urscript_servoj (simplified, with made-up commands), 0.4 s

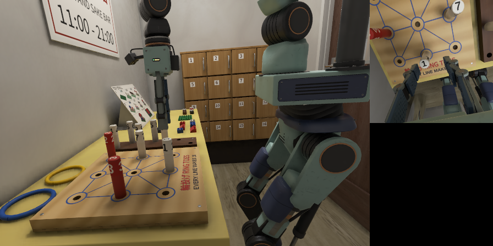R joints -25 26 6 120 -5 33 24, 390 209 147, 2 1 -100, 17 -98 -1, 56. Torso joints 382. Base. Camera 232 685 255, 20 -95 -24, -98 -19 -8
servoj([-0.4303, 0.4472, 0.1092, 2.0991, -0.0842, 0.5795, 0.4248])
rq_move(152)
set_torso([0.382])
set_base([0.000, 0.000, 0.0000])

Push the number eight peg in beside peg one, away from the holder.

servoj([-0.1987, 0.4325, 0.0993, 2.1120, -0.0664, 0.5876, 0.1711])
